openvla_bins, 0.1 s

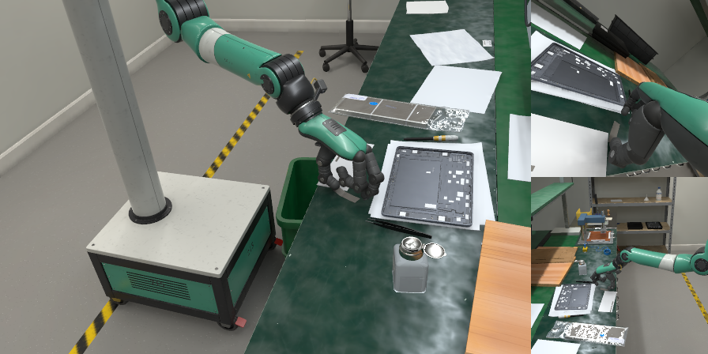R 169 30 1000, 15 88 45, 70 23 -68, 35, tips 24 20 141, 23 96 142, 8 54 93. Camera 633, -11 -81 -57

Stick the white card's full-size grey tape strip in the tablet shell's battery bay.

128 127 128 129 129 129 62 128 128 128 128 128 128 128 128 128
